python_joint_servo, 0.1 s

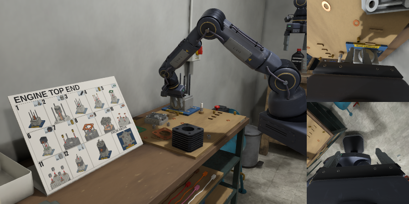R joints -14 5 20 99 -18 88 36, 340 -124 1210, 0 0 -100, 0 -100 0, 110. L joints 56 38 18 84 2 49 80, 462 462 922, 28 -38 -88, 81 59 0, 24. Torso joints 577. Base. Camera -724 959 1298, 92 -28 -27, -29 -96 0
right.servo_j([-0.244, 0.086, 0.343, 1.736, -0.318, 1.529, 0.636])
right.gripper.move(0.110)
left.servo_j([0.977, 0.660, 0.323, 1.472, 0.042, 0.858, 1.390])
left.gripper.move(0.024)
torso.move(0.577)
base.move(0.000, 0.000, 0.000)

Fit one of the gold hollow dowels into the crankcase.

left.servo_j([0.978, 0.670, 0.320, 1.469, 0.041, 0.850, 1.385])
left.gripper.move(0.025)
